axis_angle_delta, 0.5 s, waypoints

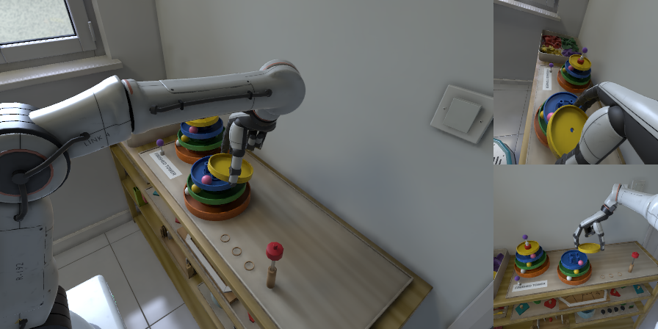R 565 94 194, -27 4 -96, 50 86 -11, 116, tips 21 -4 177, 34 133 178, 9 134 178, -14 61 79, -31 60 72. Base. Camera 215 -412 663, 49 62 -61, 79 -61 2

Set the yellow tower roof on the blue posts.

position: 0.4 8.0 -1.1; rotation: -0.03 -0.79 0.61 18.9; gripper: 10.2; thumb: 0.1 1.8 0.3; index: -0.1 -1.1 0.1; middle: 0.0 -0.9 0.0; ring: 0.0 0.0 0.0; little: 0.1 0.0 0.0
base: 0.0 0.0 0.0
